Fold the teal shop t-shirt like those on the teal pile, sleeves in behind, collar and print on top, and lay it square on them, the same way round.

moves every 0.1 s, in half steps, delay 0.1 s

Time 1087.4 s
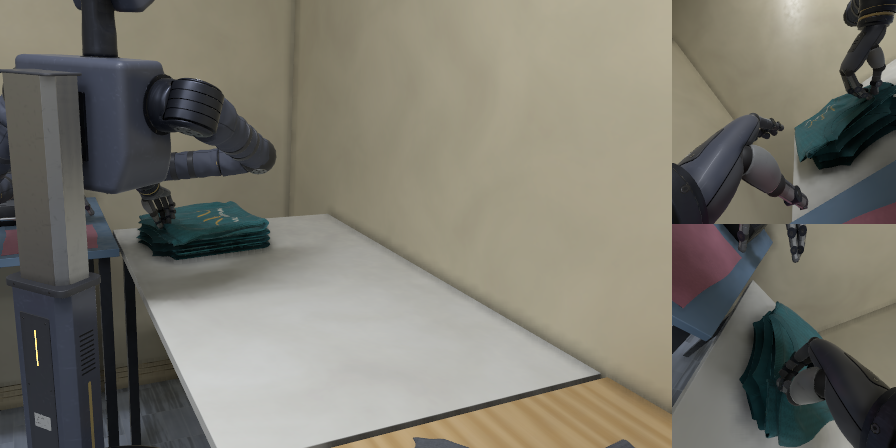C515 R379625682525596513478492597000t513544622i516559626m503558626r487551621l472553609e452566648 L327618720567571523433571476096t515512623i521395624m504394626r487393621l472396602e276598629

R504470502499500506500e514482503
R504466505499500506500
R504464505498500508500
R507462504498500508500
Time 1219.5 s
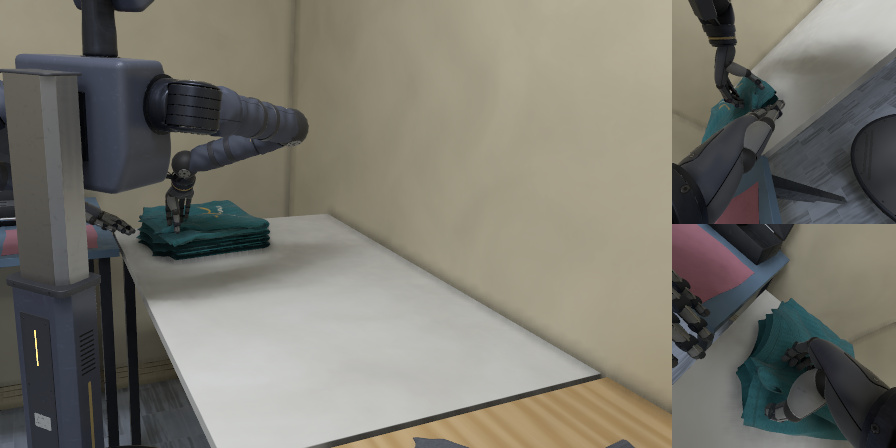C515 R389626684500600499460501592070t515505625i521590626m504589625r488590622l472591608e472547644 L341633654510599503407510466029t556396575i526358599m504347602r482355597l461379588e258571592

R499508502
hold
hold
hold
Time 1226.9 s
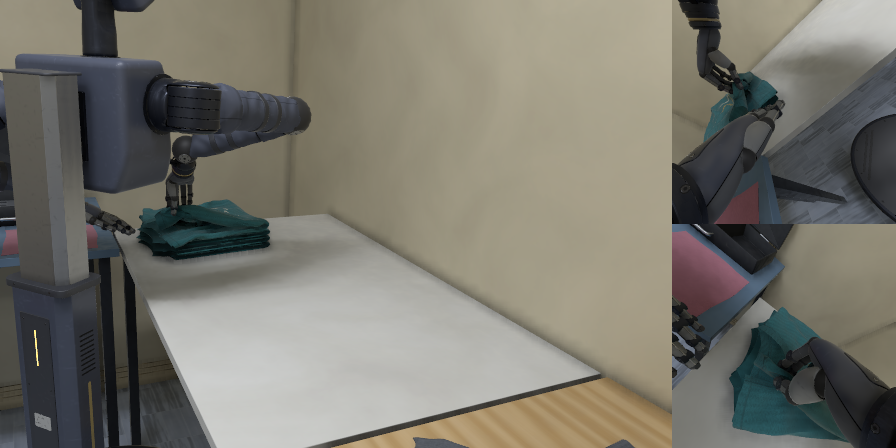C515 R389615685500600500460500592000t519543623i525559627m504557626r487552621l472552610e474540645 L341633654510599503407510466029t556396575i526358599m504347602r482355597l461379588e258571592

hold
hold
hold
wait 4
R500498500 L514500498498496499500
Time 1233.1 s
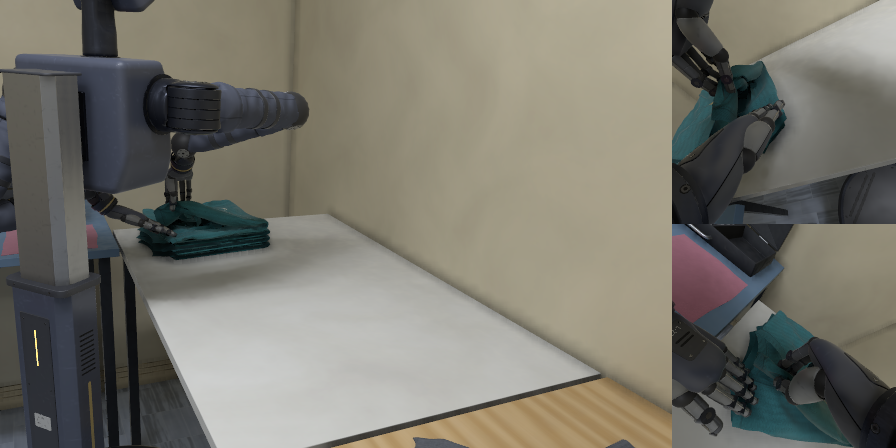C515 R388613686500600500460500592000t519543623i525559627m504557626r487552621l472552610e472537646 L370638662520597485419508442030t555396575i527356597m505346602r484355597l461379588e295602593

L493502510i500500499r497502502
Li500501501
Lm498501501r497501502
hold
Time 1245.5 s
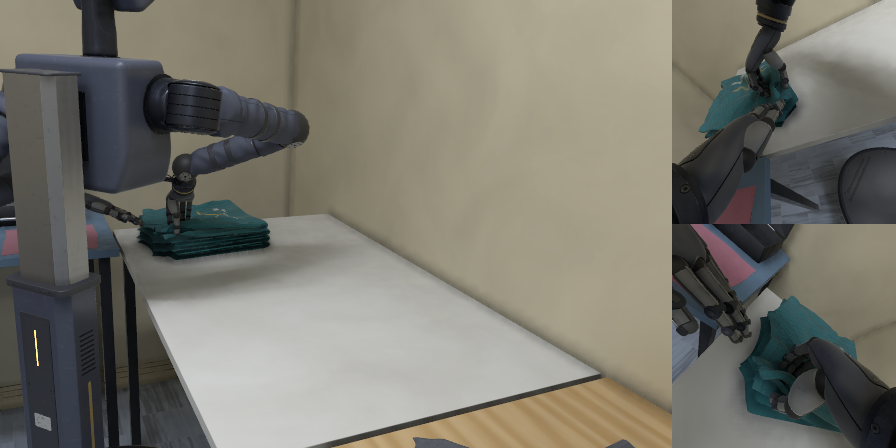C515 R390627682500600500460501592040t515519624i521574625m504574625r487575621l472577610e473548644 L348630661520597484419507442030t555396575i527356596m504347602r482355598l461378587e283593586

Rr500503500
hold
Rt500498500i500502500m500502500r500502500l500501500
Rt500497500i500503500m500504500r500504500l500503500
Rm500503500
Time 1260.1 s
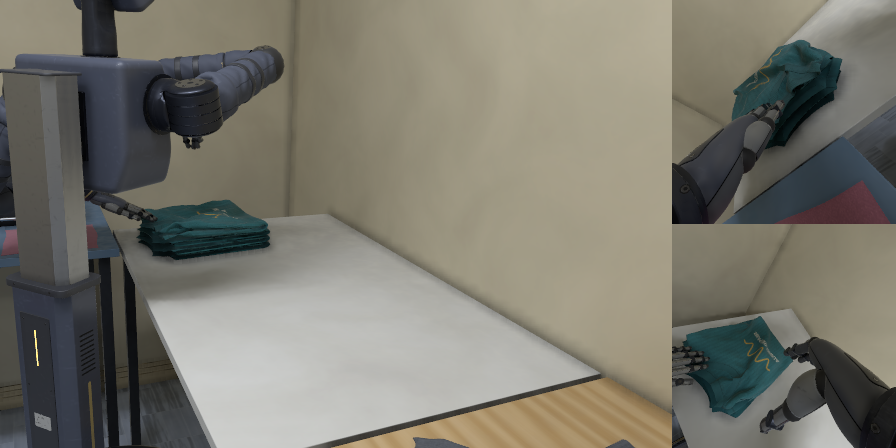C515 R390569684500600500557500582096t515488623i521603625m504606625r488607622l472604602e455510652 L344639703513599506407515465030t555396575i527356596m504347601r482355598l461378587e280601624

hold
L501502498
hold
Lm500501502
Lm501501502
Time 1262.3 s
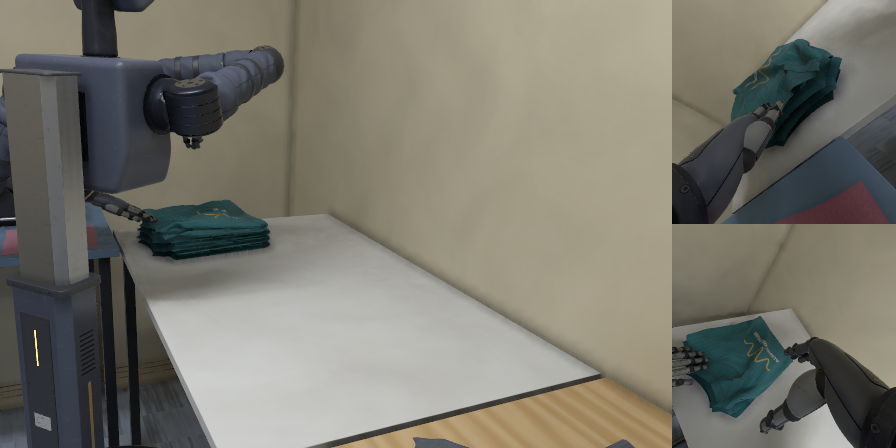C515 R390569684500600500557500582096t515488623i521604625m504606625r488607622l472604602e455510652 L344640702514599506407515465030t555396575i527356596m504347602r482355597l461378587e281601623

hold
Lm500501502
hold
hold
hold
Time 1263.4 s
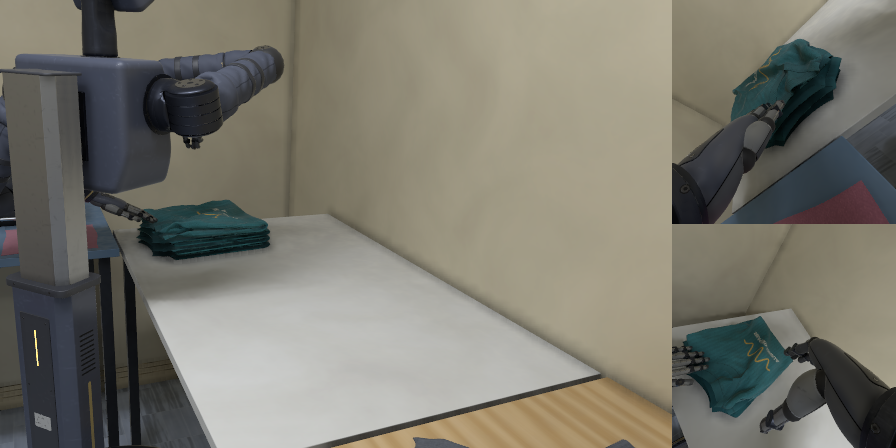C515 R390569684500600500557500582096t515488623i521604625m504606625r488607622l472604602e455510652 L344640702514599506407515465030t555396575i527356596m504347602r482355597l460376584e281601623

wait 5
L498502504
L496502507
L493500510
L492500512
L493500514
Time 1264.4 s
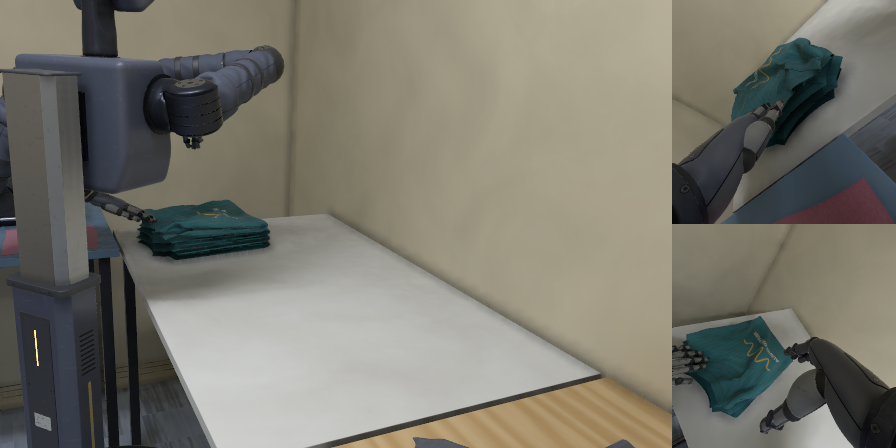C515 R390569684500600500557500582096t515488623i521604625m504606625r488607622l472604602e455510652 L343640703514599506407515466030t555396575i527356596m505347602r483355597l460376584e280601624

L493500514
L494500512m498501502
L494502512
L494502511m498502502
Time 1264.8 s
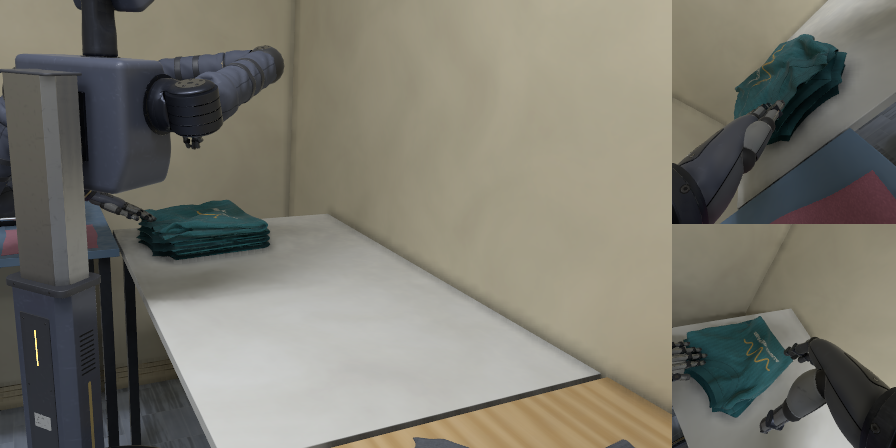C515 R390569684500600500557500582096t515488623i521604625m504606625r488607622l472604602e455510652 L342640706514599506407515466030t555396575i527356596m506346602r483355597l460376584e280601626

L494500508m498500500
Lm497501500
Lm498503502
hold
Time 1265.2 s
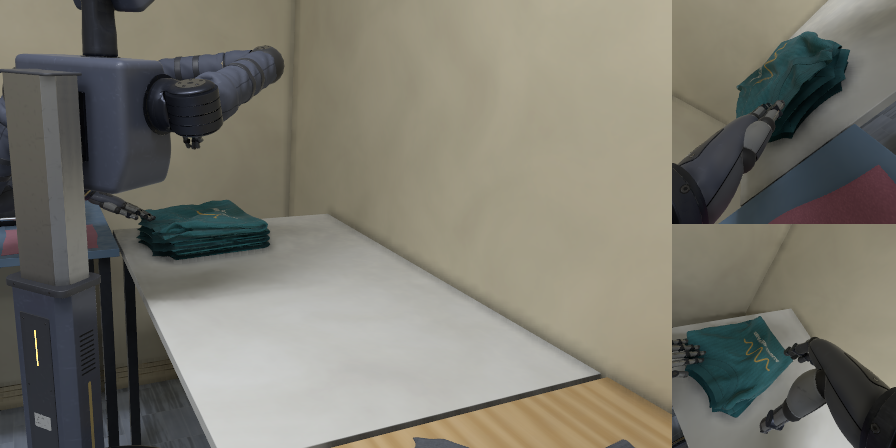C515 R390569684500600500557500582096t515488623i521604625m504606625r488607622l472604602e455510652 L341640708514599506407515466031t555396575i527356596m504345601r483355597l460376584e280601627

hold
Lm499502503
L500502500
Lm500502503
hold
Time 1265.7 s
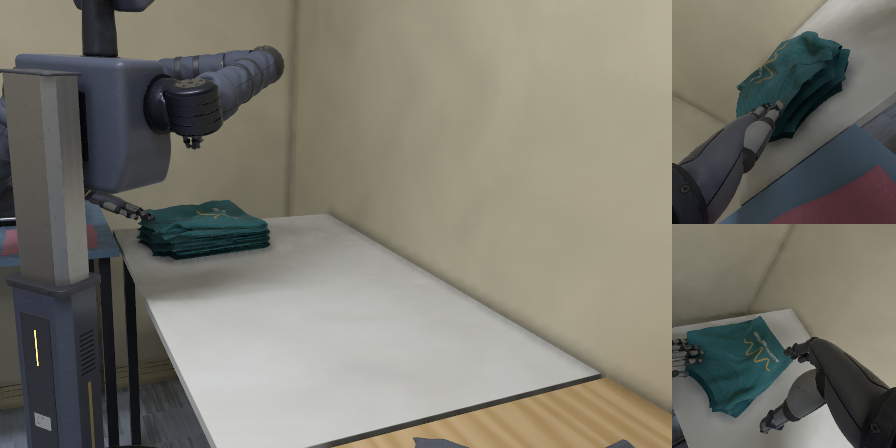C515 R390569684500600500557500582096t515488623i521604625m504606625r488607622l472604602e455510652 L341640708513599506407515466030t555396575i527356596m503347602r483355597l460376584e280601627

hold
hold
hold
Lm501502502
hold
hold
hold
hold
hold
Lm501503503
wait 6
Lm501502503
hold
hold
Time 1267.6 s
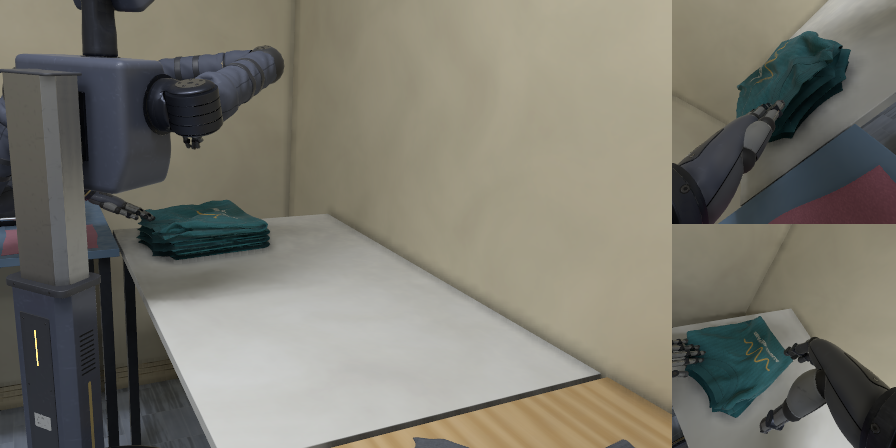C515 R390569684500600500557500582096t515488623i521604625m504606625r488607622l472604602e455510652 L341640708514599506407515465030t555396575i527356596m504347602r483355597l460376584e280601627

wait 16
Lm500503502
hold
hold
hold
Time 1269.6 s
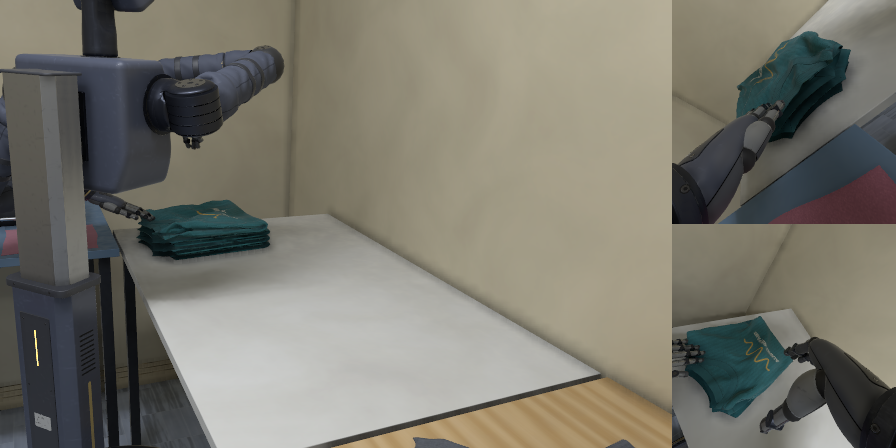C515 R390569684500600500557500582096t515488623i521604625m504606625r488607622l472604602e455510652 L341640708514599506407515465030t555396575i527356596m504347601r483355597l460376584e280601627

hold
Lm501502503
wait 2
L500492500
L498480499
L493470496m500502503
L485462494m499500500
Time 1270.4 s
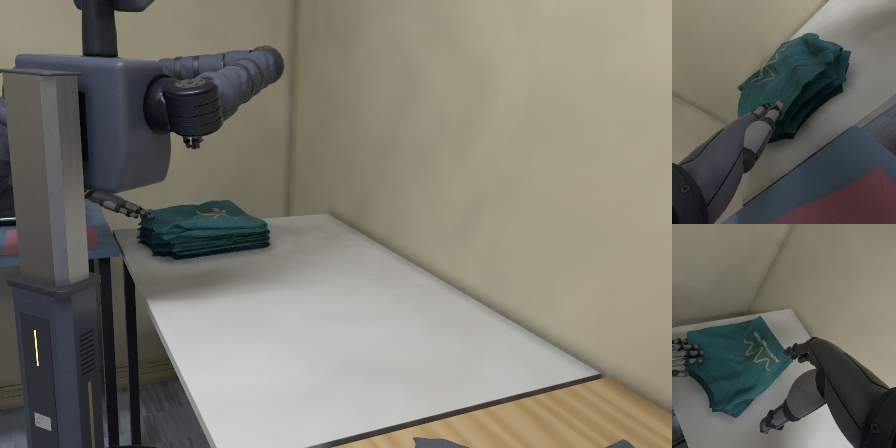C515 R390569684500600500557500582096t515488623i521604625m504606625r488607622l472604602e455510652 L340638708513599506407515465029t555396575i527356596m505348603r483355597l460376584e279601628

L479458493m499498498
L471458494
L471460496
L473464500499500497500
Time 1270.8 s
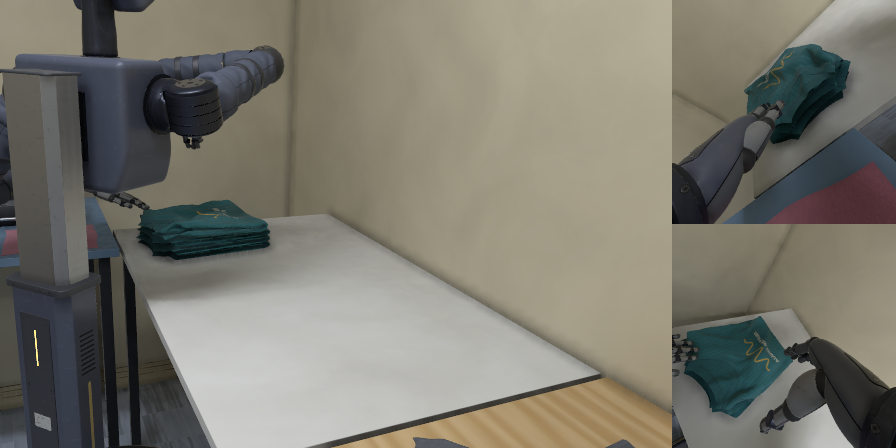C515 R390569684500600500557500582096t515488623i521604625m504606625r488607622l472604602e455510652 L336630707513599506407514465030t555396575i527356596m504347602r482355597l460376584e275598627

L476466503501500494500
L478464504503500490500
L479466505505500487500
L477468506506500485500
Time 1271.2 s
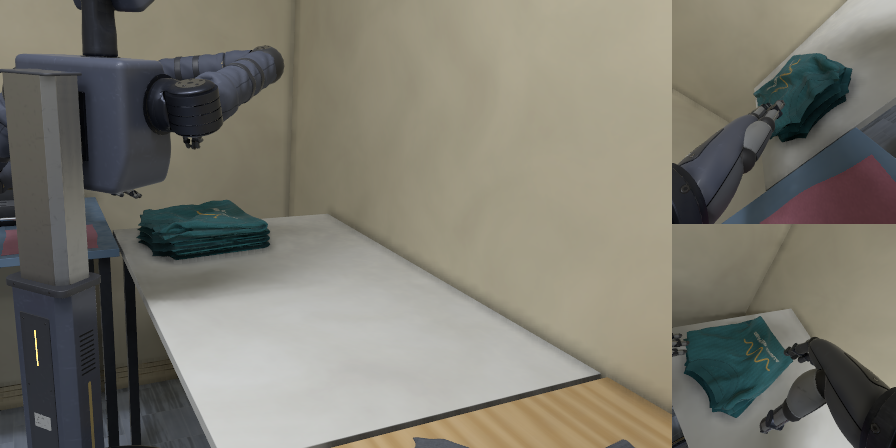C515 R390569684500600500557500582096t515488623i521604625m504606625r488607622l472604602e455510652 L331622707518598507408519466030t555396575i527356596m504347602r482355597l460376584e272595626

L478472509507500481500
L479476510507500477500
L480480508509498473500
L482484509509498473500
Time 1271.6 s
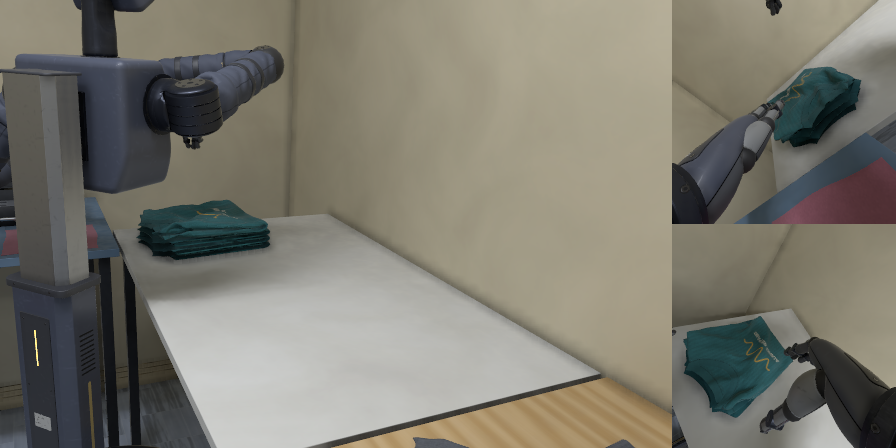C515 R390569684500600500557500582096t515488623i521604625m504606625r488607622l472604602e455510652 L327615709531594512412533467030t555396575i527356596m504347602r482355597l460376584e273596624

L484488510508498475500
L486490509508500475500
L488494510509500478500
L491498509508500480500
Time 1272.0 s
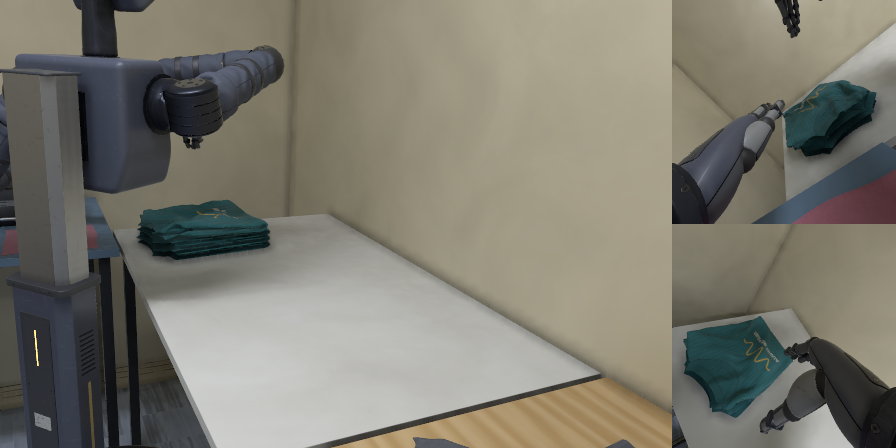C515 R390569684500600500557500582096t515488623i521604625m504606625r488607622l472604602e455510652 L324612711548585519420552469030t555396575i527356596m504347602r482355597l460376584e277599621

L495498506505500487500
L499500502501500494500
L500500500
hold
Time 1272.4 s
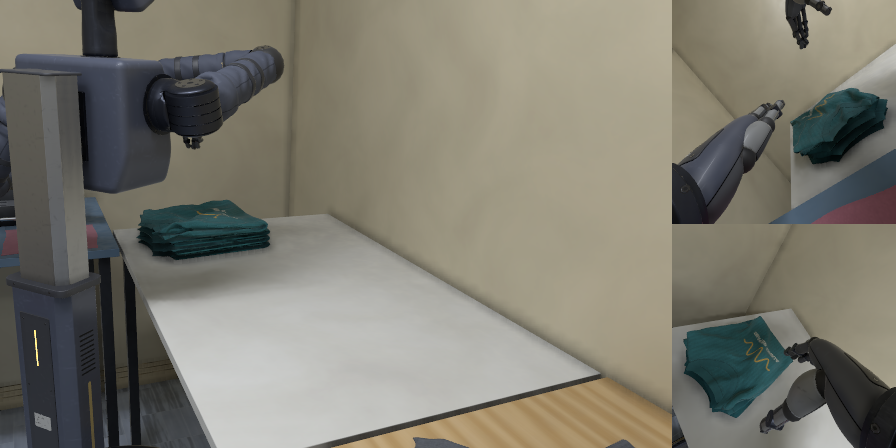C515 R390569684500600500557500582096t515488623i521604625m504606625r488607622l472604602e455510652 L323611712557579522426561471030t555396575i527356596m504347602r482355597l460376584e280601621

hold
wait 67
R501506498500496500500
R503512495500490500500
R505516494500488500500
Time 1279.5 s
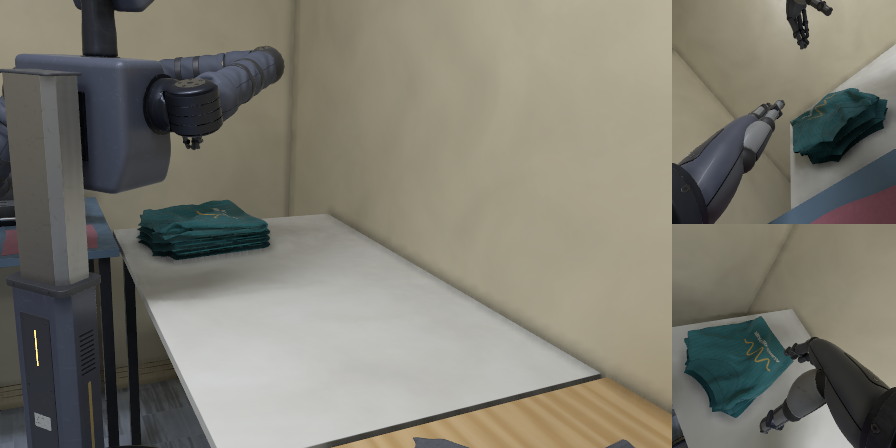C515 R390569683500600500555500584096t515488623i521604625m504606625r488607622l472604602e456510652 L323612712557579522426561471030t555396575i527356596m504347602r482355597l460376584e279601621

R505518494500486500500
R504520493500484500500
R505522491500484500500
R505524491500482500500
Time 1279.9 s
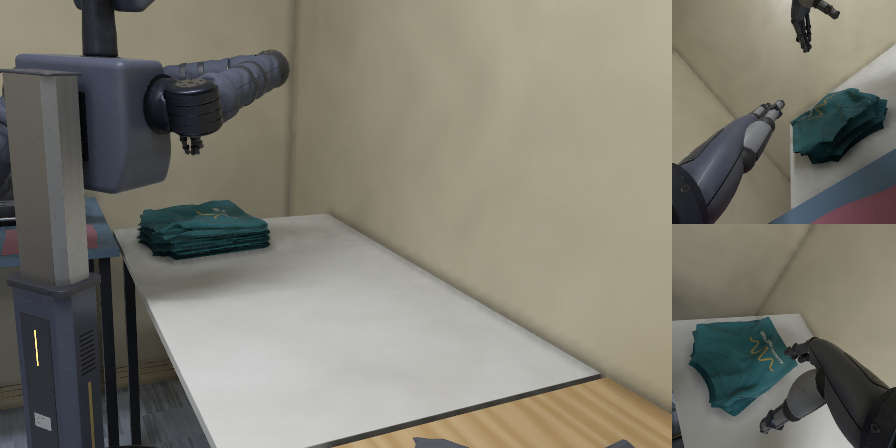C515 R391573682500600500545500589096t515488623i521604625m504606625r488607622l472604602e459512651 L323611712557579522426561471030t555396575i527356596m504347602r482355597l460376584e279601621

R505526491500480500500
R506528492500480500500
R506530492500480500500
R505532491500478500500
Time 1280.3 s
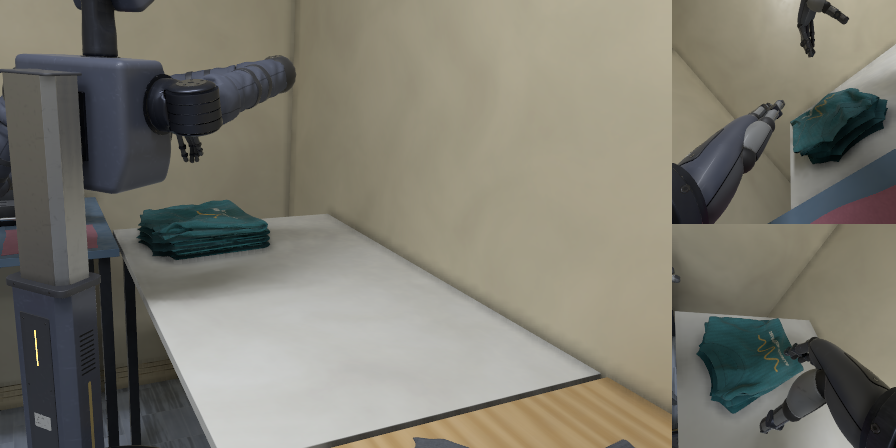C515 R392579680500600501532499595096t515488623i521604625m504606625r488607622l472604602e463515650 L323611712557579522426561471030t555396575i527356596m504347602r482355597l460376584e279601621

R503532490500478500500
R505532491500478500500
R505534491500476500500e523512490
R505536491500476500500e516512490
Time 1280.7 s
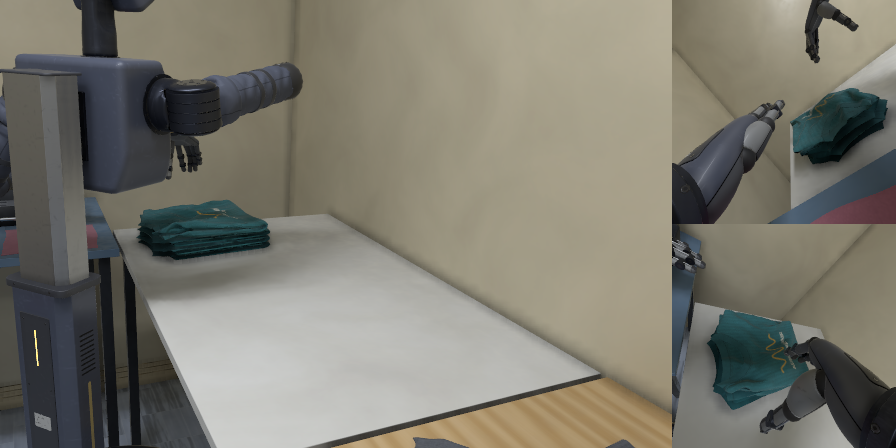C515 R393586678500600500516500599096t515488623i521604625m504606625r488607622l472604602e467519648 L323611712557579522426561471030t555396575i527356596m504347602r482355597l460376584e279601621

R504536493500478500500
R502536492500476500500
R501536494500476500500
R501536494499474502500
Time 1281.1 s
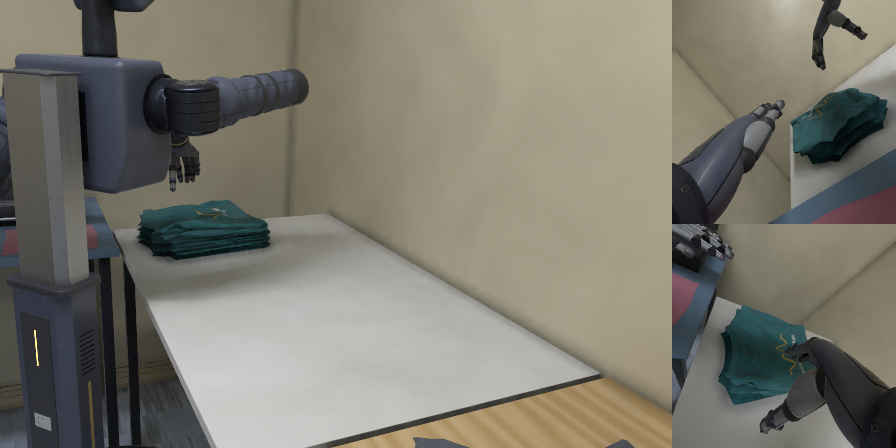C515 R394594677501600500498500600096t515488623i521604625m504606625r488607622l472604602e472522646 L323612712557579522426561471030t555396575i527356596m504347602r482355597l460376584e279601621

R500534496499474502500
R501532494500474500500
R498532495500474500500
R498532495500474500500e511510492
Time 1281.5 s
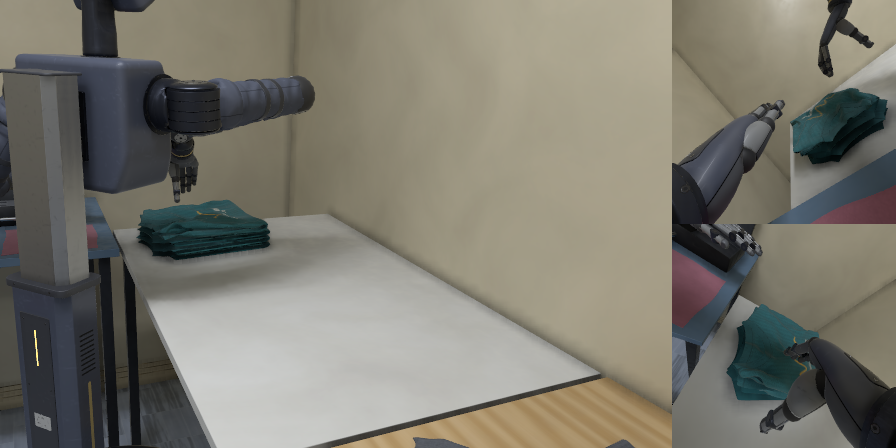C515 R394601676500600500479500598096t515488623i521604625m504606625r488607622l472604602e475527644 L323611712557579522426561471030t555396575i527356596m504347602r482355597l460376584e279601621

R498532495500478500500e507510495
R500532496500482500500e505516496
R500532496500486500500e505520498
R502532496500490500500e504518497
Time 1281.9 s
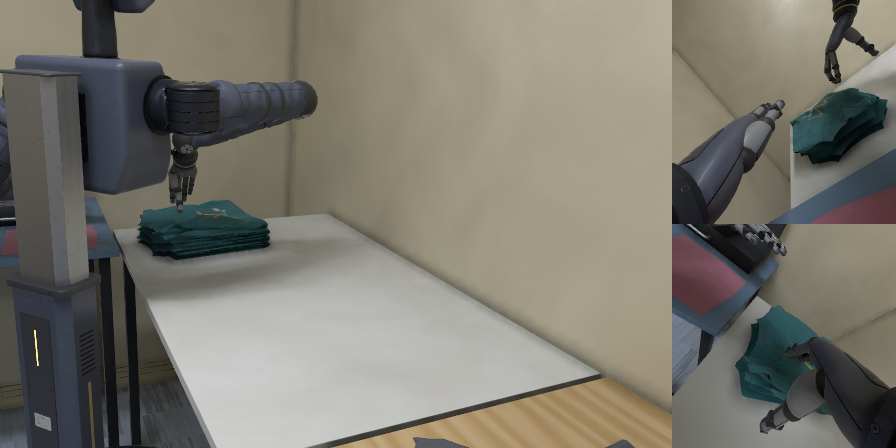C515 R393608675501600500464500593096t515488623i521604625m504606625r488607622l472604602e477530643 L323612712557579522426561471030t555396575i527356596m504347602r482355597l460376584e279601621

R502534496e503520499
R502534496500498500500
R500532496
R500534496
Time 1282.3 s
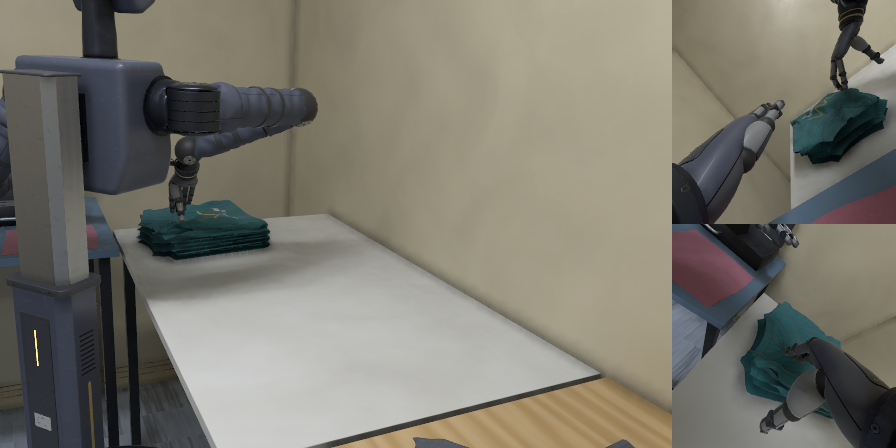C515 R394615674501600500460500592096t515488623i521604625m504606625r488607622l472604602e477534642 L323611712557579522426561471030t555396575i527356596m504347602r482355597l460376584e279601621

R503532495
R503524495
R505514496
R505510494
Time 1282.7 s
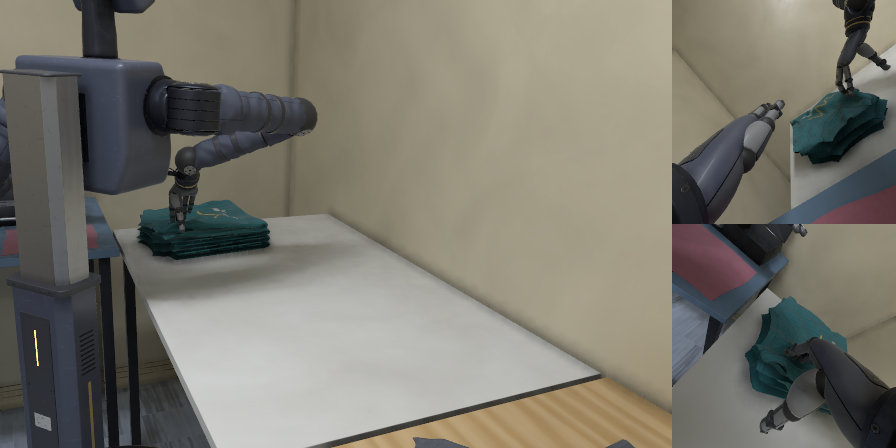C515 R394621673501600500460500592096t515488623i521604625m504606625r488607622l472604602e478540642 L323611712557579522426561471030t555396575i527356596m504347602r482355597l460376584e279601621

R505512491
R505512491
R506512489
R506510488
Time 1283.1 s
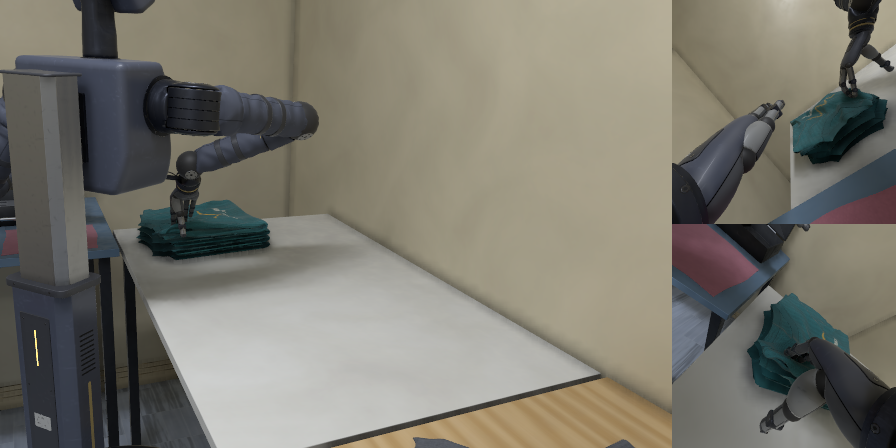C515 R395624672501600500460500592096t515488623i521604625m504607625r488607622l472604602e479542641 L323611712557579522426561471030t555396575i527356596m504347602r482355597l460376584e279601621

R507508486
R510506485e508498493
R510506485
R508504484
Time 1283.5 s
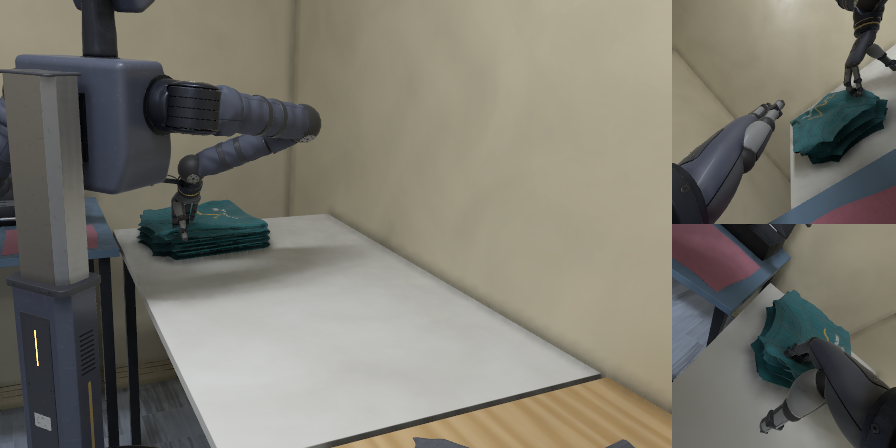C515 R397625668501600500461500592096t515488623i521604625m504607625r488607622l472604602e480543639 L323611712557579522426561471030t555396575i527356596m504347602r482355597l460376584e279601621

R508504484
R508502488
R507502490
hold
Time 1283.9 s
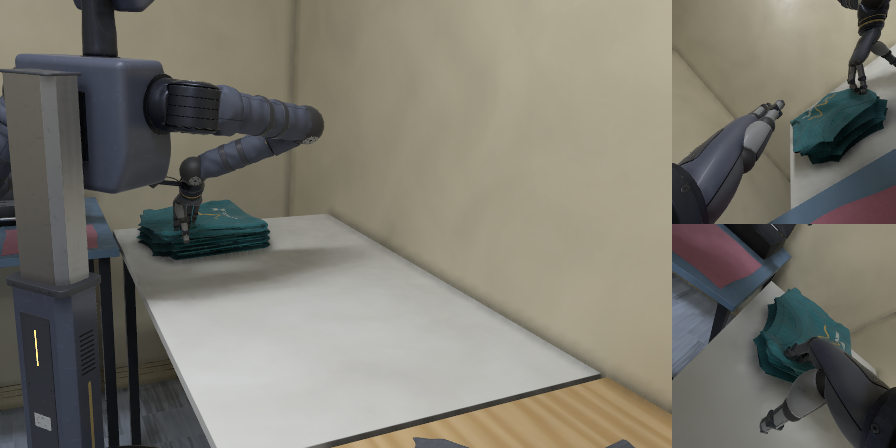C515 R399626666501600500460500592096t515488623i521604625m504607625r488607622l472604602e482544637 L323612712557579522426561471030t555396575i527356596m504347602r482355597l460376584e280601621

hold
hold
hold
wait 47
R500484500
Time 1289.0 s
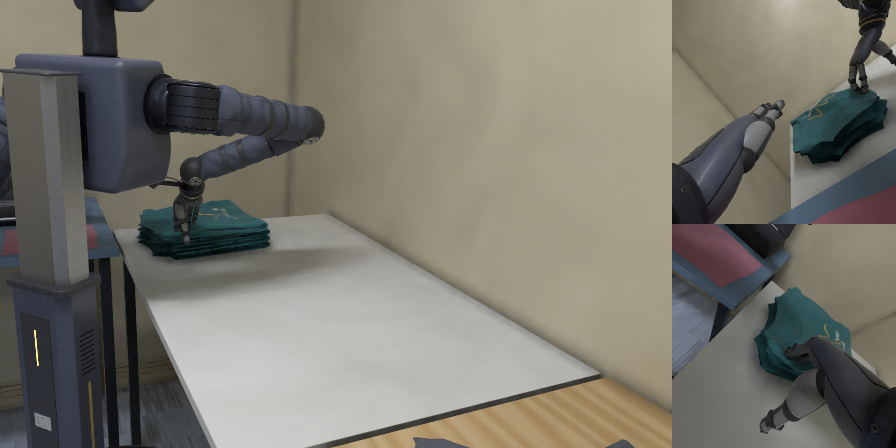C515 R399626665501600500460500592096t515488623i521604625m504607625r488607622l472604602e482544637 L323611712557579522426561471030t555396575i527356596m504347602r482355597l460376584e279601621

R499468502
R498460504
R498462504
R498462504499504502500e500466504
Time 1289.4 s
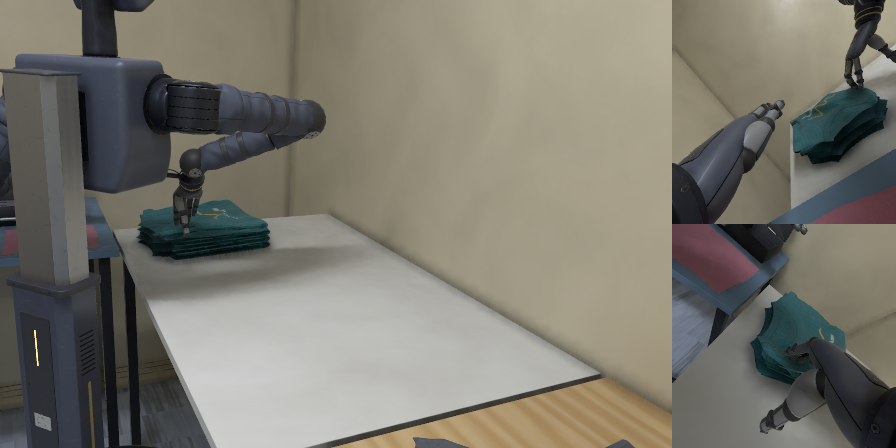C515 R399620666501600500460500592096t515488623i521604625m504607625r488607622l472604602e483541637 L323611712557579522426561471030t555396575i527356596m504347602r482355597l460376584e279601621

R497462505500508500500
R496460507500510500500
R495460506500514500500
R495460509500518500500
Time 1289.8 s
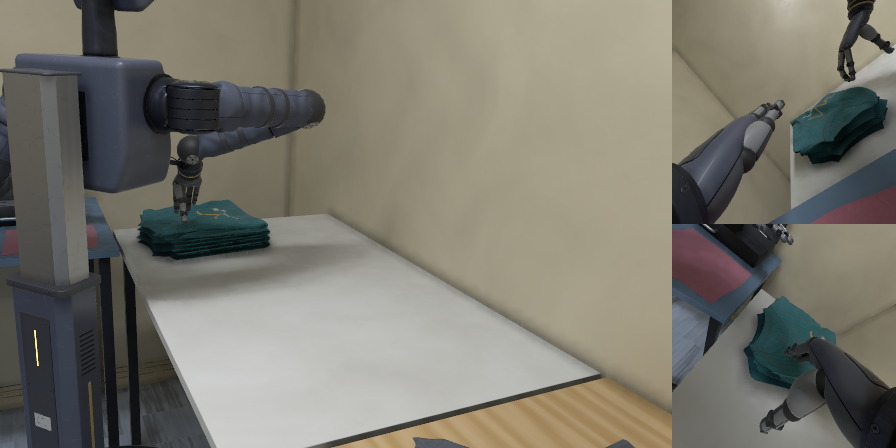C515 R398611667500600500466500594096t515488623i521604625m504607625r488607622l472604602e482534638 L323612712557579522426561471030t555396575i527356596m504347602r482355597l460376584e280601621

R495460509500522500500
R494460511500526500500
R493460510500528500500e477480518 Le498500499
R494460512500528500500e476478519
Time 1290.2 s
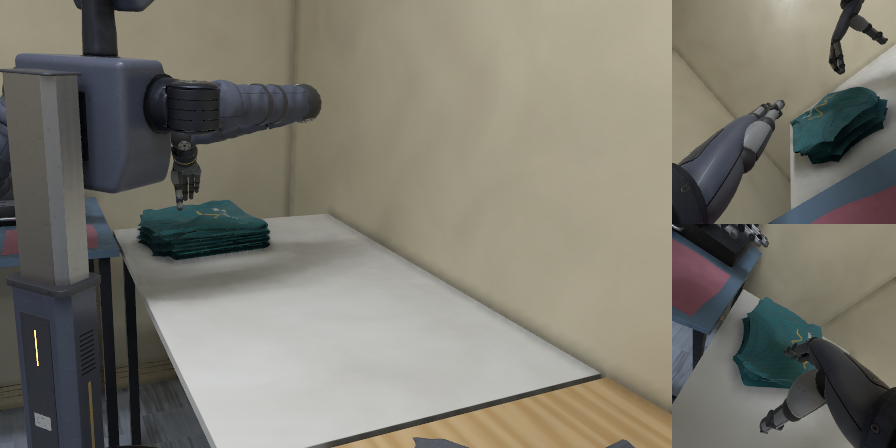C515 R397603669500600500483500599096t515488623i521604625m504607625r488607622l472604602e480531641 L323611712557579522426561471030t555396575i527356596m504347602r482355597l460376584e280601621

R494460512500528500500e475482518
R494458512500526500500e476482517
R494456512500524500500e474478516
R494456512500524500500e477476515
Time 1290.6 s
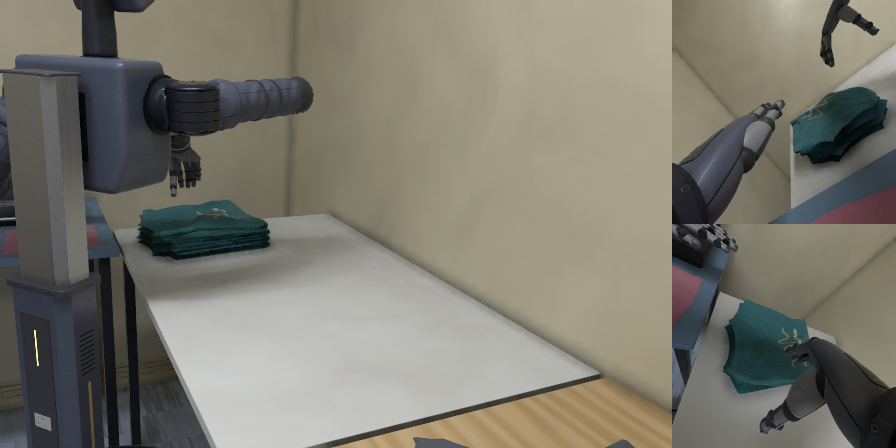C515 R395594672500600500503500600096t515488623i521604625m504607625r488607622l472604602e475527644 L323611712557579522426561471030t555396575i527356596m504347602r482355597l460376584e279601621

R492458512500524500500e477476515
R494458512500526500500
R494460512500524500500
R494462512500524500500
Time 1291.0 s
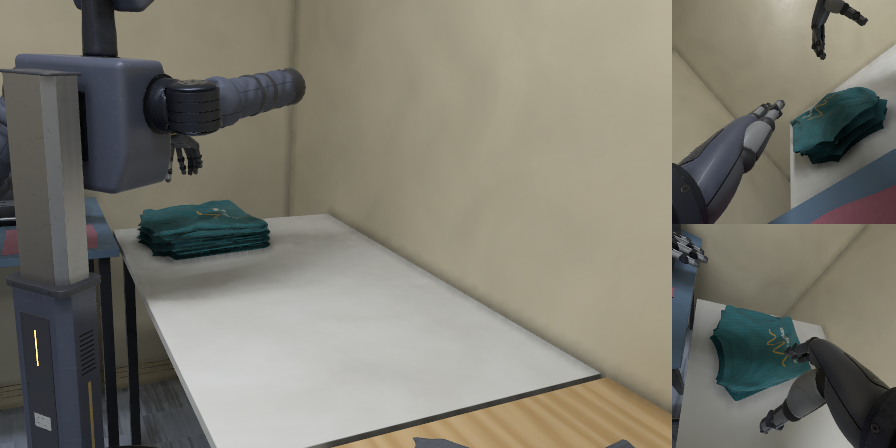C515 R394585674499600500521500598096t515488623i521604625m504607625r488607622l472604602e469522647 L323612712557579522426561471030t555396575i527356596m504347602r482355597l460376584e279601621

R494464511500524500500
R494464511500522500500
R494466511500520500500
R494470511500520500500e476480508
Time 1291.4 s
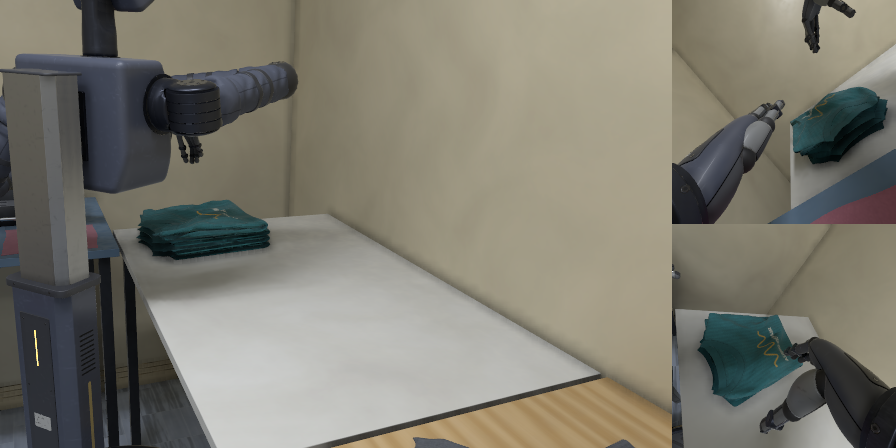C515 R393577677499600500538500593096t515488623i521604625m504607625r488607622l472604602e464519650 L323611712557579522426561471030t555396575i527356596m504347602r482355597l460376584e279601621

R494472511501520498500e472464506
R495474509501518498500e474458502
R496476507500516500500e478464500
R496480507500514500500e482470500
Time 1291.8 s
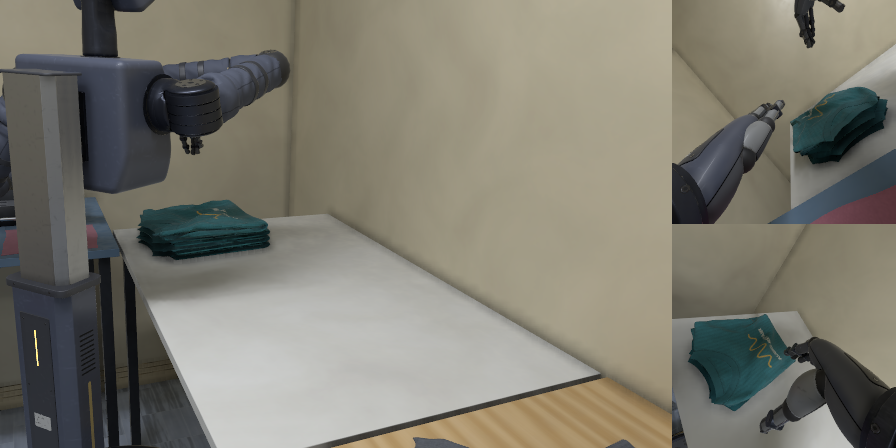C515 R392571679500600501550500586096t515488623i521604625m504607625r488607622l472604602e459512651 L323612712557579522426561471030t555396575i527356596m504347602r482355597l460376584e279601621

R496482507500512500500e482472500
R498490504500508500500e489482499
hold
hold
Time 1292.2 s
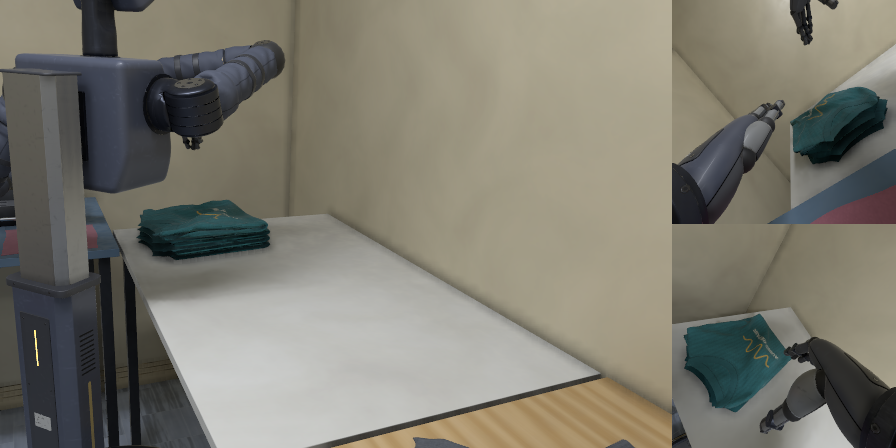C515 R391569680500600501557500582096t515488623i521604625m504607625r488607622l472604602e456507651 L323612712557579522426561471030t555396575i527356596m504347602r482355597l460376584e279600621

hold
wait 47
Lt501501500i500501501
Lt516514508i498508508m500505504r500502501
Lt523542526i497516516m500516513r501507507l501502502
